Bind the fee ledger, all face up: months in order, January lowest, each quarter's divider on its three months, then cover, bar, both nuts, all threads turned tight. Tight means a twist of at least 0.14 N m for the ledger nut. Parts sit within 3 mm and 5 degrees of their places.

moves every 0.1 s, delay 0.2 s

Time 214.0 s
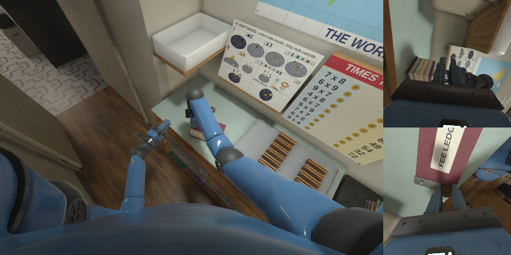C559 R505688370500600500488500401026e535631296 L470680370556500583499400500014e450653247

R499500500500554500500
R499500500499554500500
R499500500499554500500
R499500500500554500500
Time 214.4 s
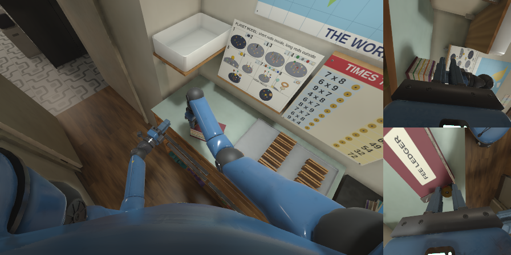C559 R505688370500600500419500441026e535631296 L470680370556500583499400500014e450653247

R499500500500554500500
R499500500500553500500
R499500500500553500500
R499500500500554500500
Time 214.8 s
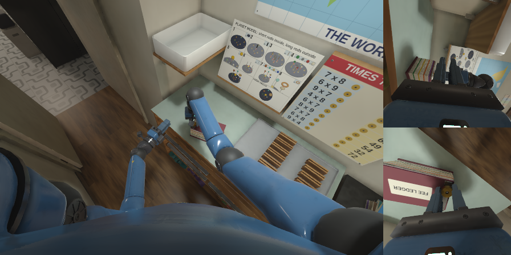C559 R505688370500600500400500509026e535631296 L470680370556500583499400500014e450653247

R499500500500554500500
R499500500500554500500
R499500500500553500500
R499500500500553500500
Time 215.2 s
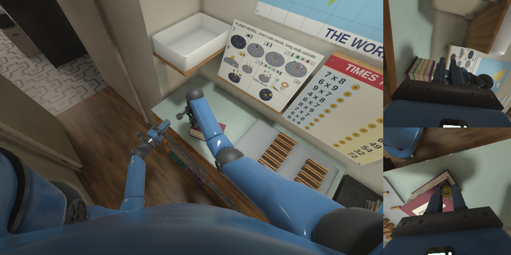C559 R505688370500600500439500579026e535631296 L470680370556500583499400500014e450653247

R499500500499554500500
R499500500499554500500
R499500500500554500500
R499500500500554500500
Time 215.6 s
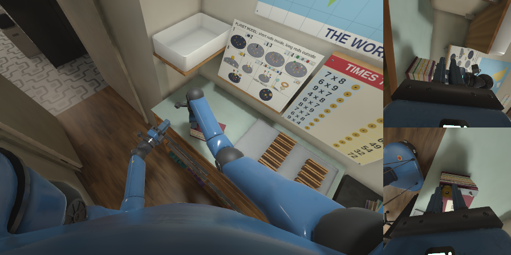C559 R505688370500600500516500599026e535631296 L470680370556500583499400500014e450653247

R499500500500550500510
R499500500500532500509
R499500500500512500500
hold
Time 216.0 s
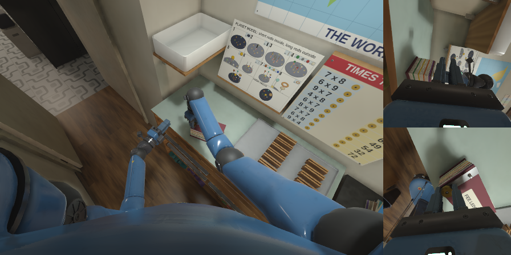C559 R505688370500600500581500559026e535631296 L470680370556500583499400500014e450653247

hold
hold
R500500500500500500500
hold
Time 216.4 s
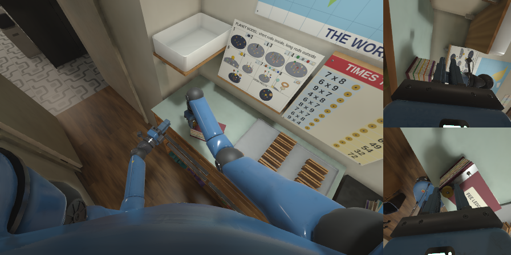C559 R505688370500600500582500557035e535631296 L470680370556500583499400500014e450653247

hold
hold
hold
R501500500
hold
R501500499
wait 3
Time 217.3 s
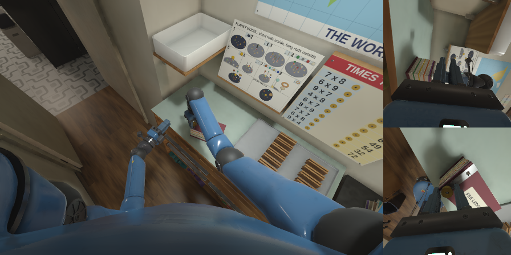C559 R505689370500600500582500557035e535631296 L470680370556500583499400500014e450653247

R500499500500478500500
R500499500500456500500
R500500500500448500500
R500500500500447500500
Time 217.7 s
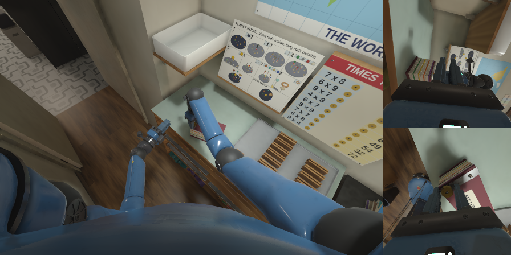C559 R505688370500600500567500574035e535631296 L470680370556500583499400500014e450653247

R500500500500448500500
R500499500500448500500
R500499500500447500500
R500500500500447500500
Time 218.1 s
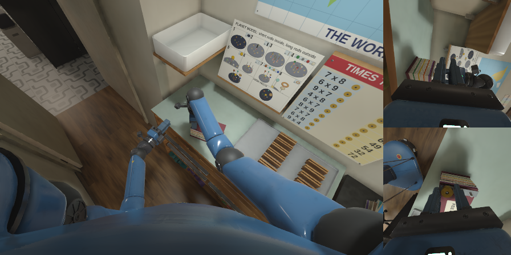C559 R505688370500600500484500599035e535631296 L470680370556500583499400500014e450653247

R500500500500448500500
R500500500500448500500
R500500500500447500500
R500500499499447500500
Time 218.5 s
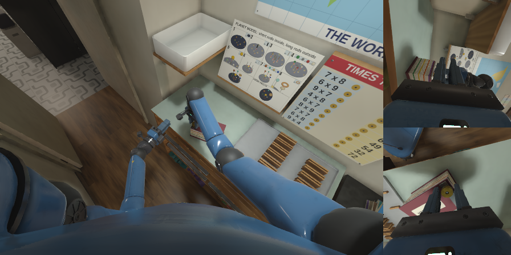C559 R505688370500600500424500565035e535631296 L470680370556500583499400500014e450653247

R500499499499448500500
R500499500500448500500
R501500500500448501500
R500500500500447500500
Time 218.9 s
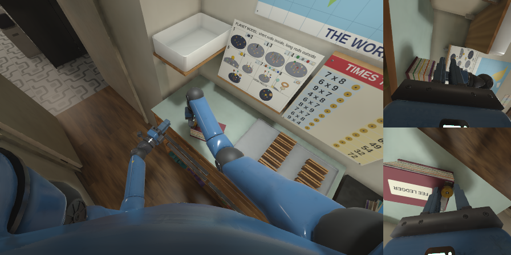C559 R505688370500600500400500490035e535631296 L470680370556500583499400500014e450653247

R500500500500447500500
R500500500500448500500
R500499500500448500500
R500499500500447500500
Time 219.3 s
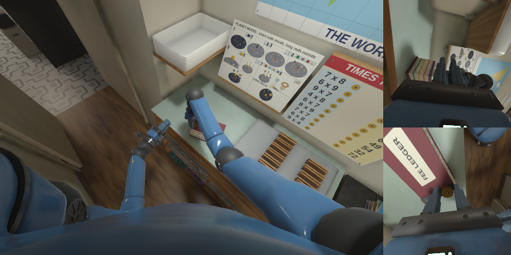C559 R505689370500600500446500416035e535631296 L470680370556500583499400500014e450653247

R500500500500447501500
R500500499500448501500
R500500499500448500500
R500500500500447500500
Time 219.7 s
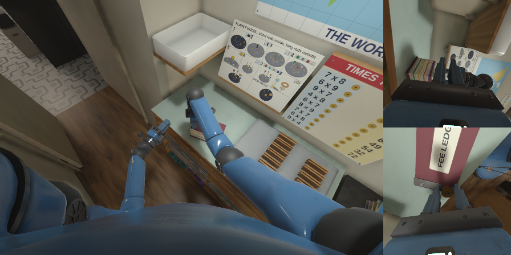C559 R505689370500600500523500403035e535631296 L470680370556500583499400500014e450653247

R500499500500448500500
R500499500501451500465
R500500500500469500500
R500500500500488500500
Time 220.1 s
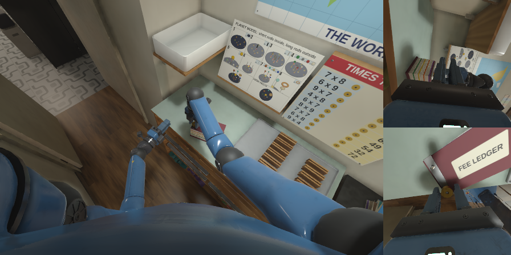C559 R505688370500600500585500448035e535631296 L470680370556500583499400500014e450653247

hold
hold
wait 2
R500500499500522500500
R500500499500545500500
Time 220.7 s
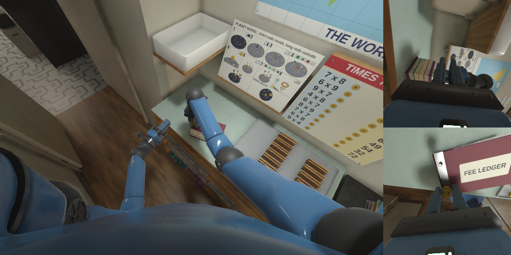C559 R505688370500600500590500457027e535631296 L470680370556500583499400500014e450653247

R500500500500552500500
R500500500500552500500
R500500500500552500500
R500500500500552500500
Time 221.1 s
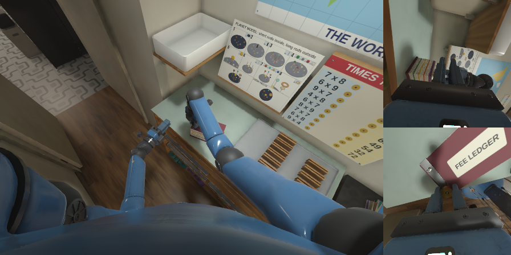C559 R505689370500600500547500412027e535631296 L470680370556500583499400500014e450653247

R500500500500553500500
R500500500500553500500
R500500500500553500500
R500500500500552499500
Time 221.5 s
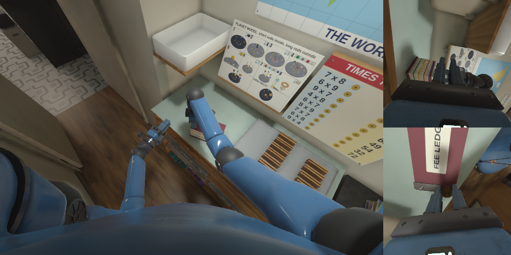C559 R505689370500600500470500405027e535631296 L470680370556500583499400500014e450653247

R500500500500552499500
R500500500500553500500
R500500500500553500500
R500500500500552500500
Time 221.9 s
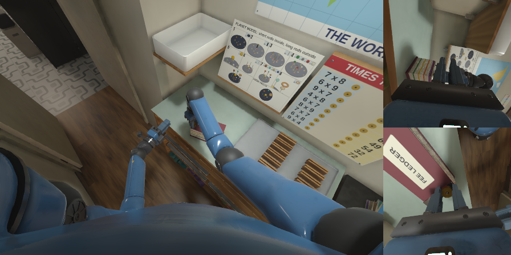C559 R505689370500600500415500447027e535631296 L470680370556500583499400500014e450653247

R500500500500552500500
R501500500500552500500
R501500500500553500500
R501500500500553499500
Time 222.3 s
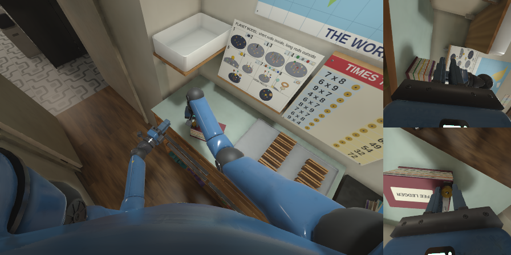C559 R505689370500600500406500533027e535631296 L470680370556500583499400500014e450653247

R501500500500552499500
R501500500500552500500
R501500500500553500500
R501500500500553499500
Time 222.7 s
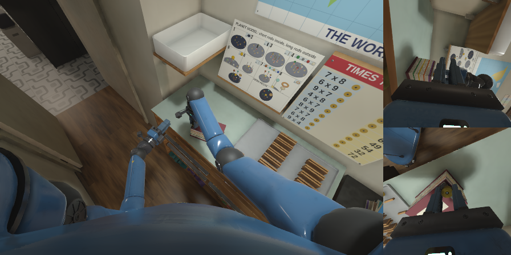C559 R505689370500600500458500591027e535631296 L470680370556500583499400500014e450653247

R501500500500552499500
R501500500500552500500
R501500500500553500500
R501500500500549500510
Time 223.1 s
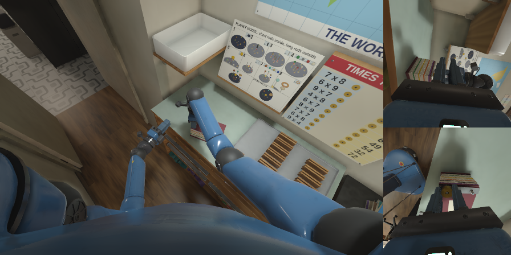C559 R505689370500600500527500596027e535631296 L470680370556500583499400500014e450653247

R501500500500531500508
R501500499499512500500
R501500499499503500500
hold
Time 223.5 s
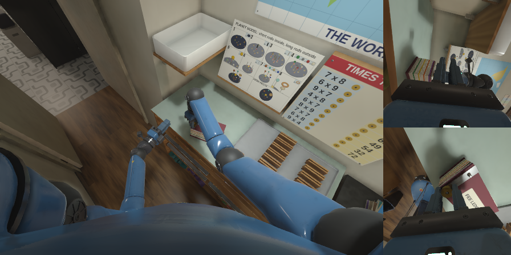C559 R505689370500600500582500558027e535631296 L470680370556500583499400500014e450653247

R500499500
hold
hold
hold
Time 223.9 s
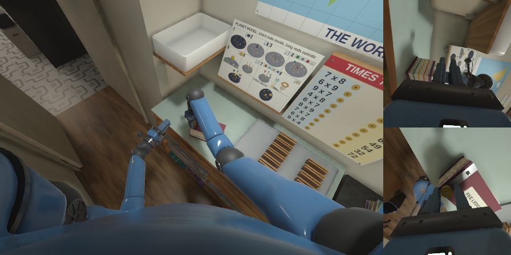C559 R505689370500600499582501557035e535631296 L470680370556500583499400500014e450653247

hold
R500500500500478500500
R500500500501456500500
R500499500501448500500
R500500499500447500500
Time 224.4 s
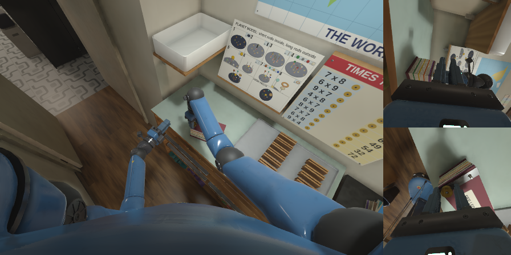C559 R505689370500600500567500574035e535631296 L470680370556500583499400500014e450653247

R500500500500447500500
R500500500500448500500
R500499500500448500500
R500499500500447500500
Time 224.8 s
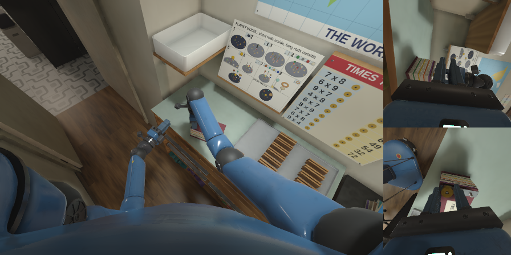C559 R505689370500600500483500599035e535631296 L470680370556500583499400500014e450653247

R500500500500447500500
R500500499499448500500
R500500499499448500500
R500500500500448501500
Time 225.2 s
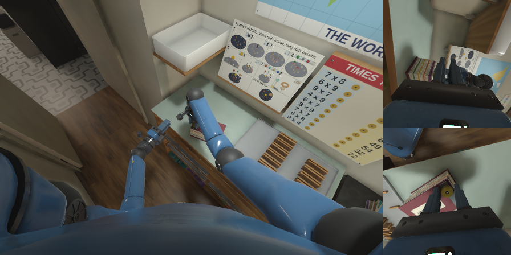C559 R505689370500600500423500564035e535631296 L470680370556500583499400500014e450653247

R500500500500448501500
R500499500500448500500
R500499500500447500500
R500500500500447500500
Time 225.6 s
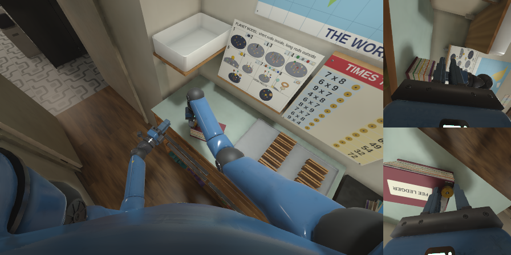C559 R505689370500600500401500490035e535631296 L470680370556500583499400500014e450653247

R500500500500448500500
R500499500500448500500
R500499500500448500500
R500500500500448501500
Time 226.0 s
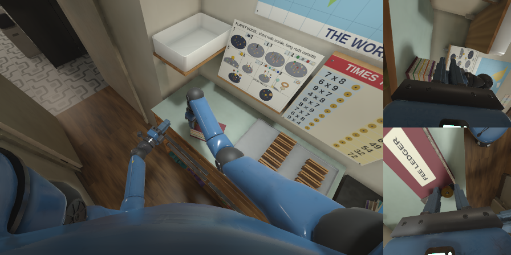C559 R505689370500600499447500415035e535631296 L470680370556500583499400500014e450653247

R500500499500447501500
R500500499501447500500
R500500500501448500500
R500500500500448500500
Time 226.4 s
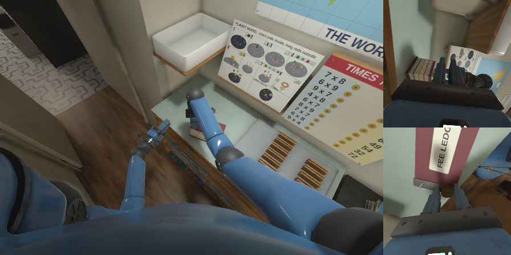C559 R505689370500600500514500401035e535631296 L470680370556500583499400500014e450653247

R500499500500448500500
R500499500500451500465
R500500500500468500500
R500500500500488500500
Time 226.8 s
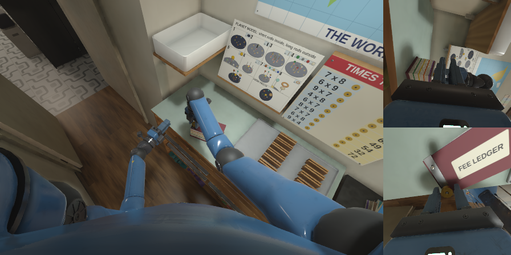C559 R505689370500600500585500448035e535631296 L470680370556500583499400500014e450653247

R500500500500497500500
hold
hold
hold
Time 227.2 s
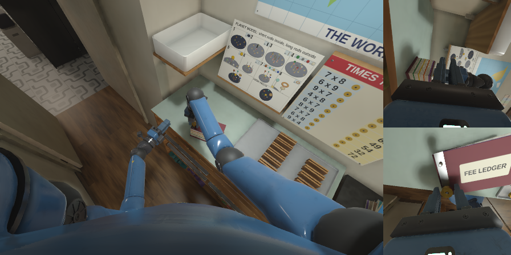C559 R505689370500600500591500458035e535631296 L470680370556500583499400500014e450653247

hold
hold
R500499499500523500500
R500499499500545500500
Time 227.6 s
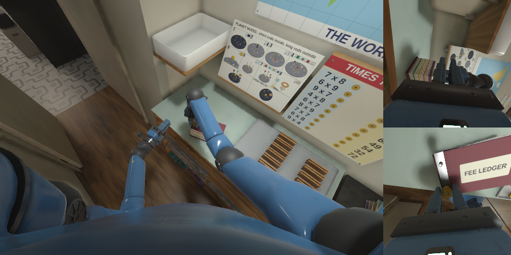C559 R505689370500600500591500458027e535631296 L470680370556500583499400500014e450653247

R500499499500552500500
R500499500500552500500
R500499500500552500500
R500499500500553500500
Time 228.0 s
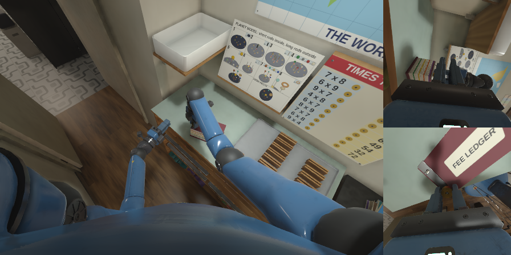C559 R505689370500600500539500408027e535631296 L470680370556500583499400500014e450653247

R500499500500553500500
R500499500500553500500
R500499500500552499500
R500499500500552499500
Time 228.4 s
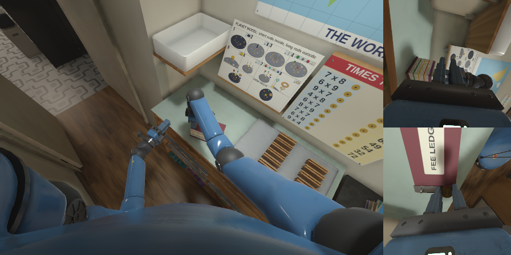C559 R505689370500600500469500405027e535631296 L470680370556500583499400500014e450653247

R500499500500553500500
R500499500500553500500
R500499500500553500500
R500499500500553500500
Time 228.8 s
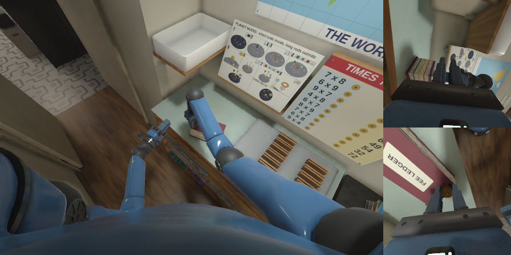C559 R505689370500600500410500456027e535631296 L470680370556500583499400500014e450653247

R500499500500552500500
R501499500500552500500
R501499500500552499500
R501499500500553499500
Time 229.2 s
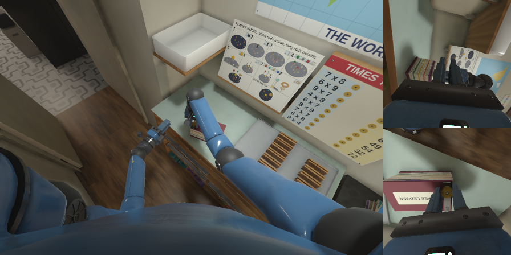C559 R505689370500600500410500543027e535631296 L470680370556500583499400500014e450653247

R501499500500553500500
R501499500500553500500
R501499500500553499500
R501499500500552499500
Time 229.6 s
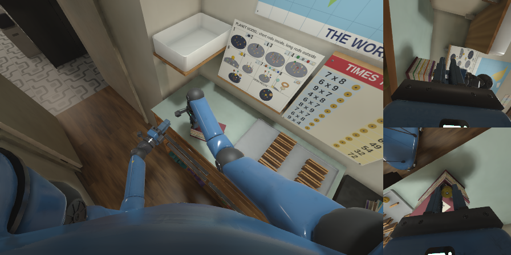C559 R505689370500600500459500591027e535631296 L470680370556500583499400500014e450653247

R501499500500552500500
R501499500500553500500
R501499500500553500500
R501499500500549500510
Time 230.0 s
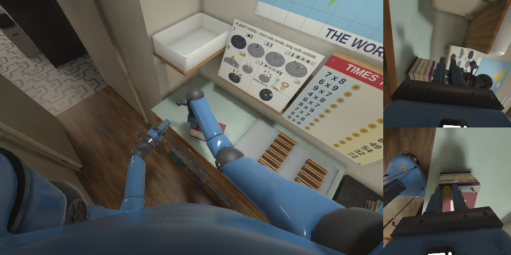C559 R505689370500600500537500593027e535631296 L470680370556500583499400500014e450653247

R501499499500531500508
R501499499500512500500
hold
hold
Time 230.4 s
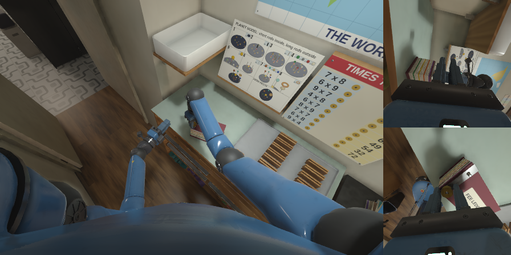C559 R505689370500600500582500557037e535631296 L470680370556500583499400500014e450653247

hold
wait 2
R500500500500478500500
R500500500500456500500
R500500500500448500500
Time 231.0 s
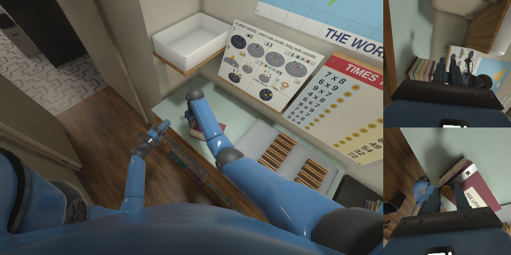C559 R505689370500600500582500557035e535631296 L470680370556500583499400500014e450653247

R500500500500447500500
R500499500500448500500
R500499500500448500500
R500499500500448500500
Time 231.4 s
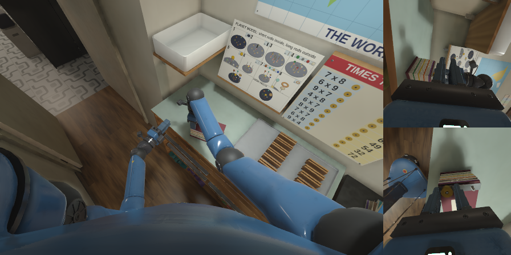C559 R505689370500600500513500599035e535631296 L470680370556500583499400500014e450653247

R500500500500447500500
R500500500500447500500
R500500500500448500500
R500499500500448500500
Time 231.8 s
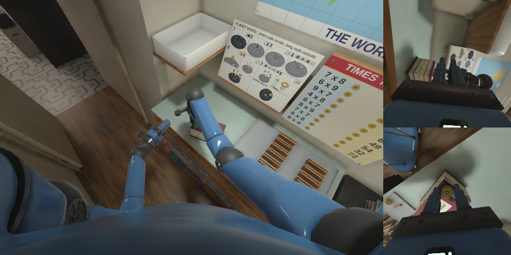C559 R505689370500600500446500584035e535631296 L470680370556500583499400500014e450653247

R500499499500447500500
R500500499500448500500
R500500500500448500500
R500500500500447500500
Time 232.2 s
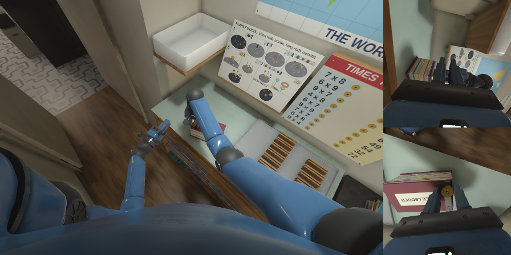C559 R505689370500600500400500510035e535631296 L470680370556500583499400500014e450653247

R500500500500448500500
R500500500500448500500
R500499500500448500500
R500499500500447500500
